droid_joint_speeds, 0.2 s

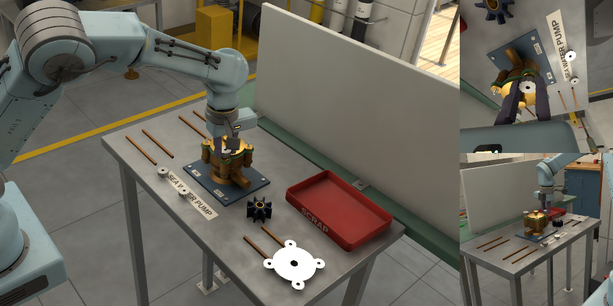R joints 51 33 43 96 -45 73 -99, 536 -191 117, 0 0 -100, -98 20 0, 25. Torso joints 478. Base. Camera 31 -811 717, 52 61 -60, 78 -63 4

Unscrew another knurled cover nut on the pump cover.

[0.23, 0.14, 0.37, -0.03, -0.32, 0.14, -1.80, 0.79, -0.001, 0.000, 0.000, 0.00]
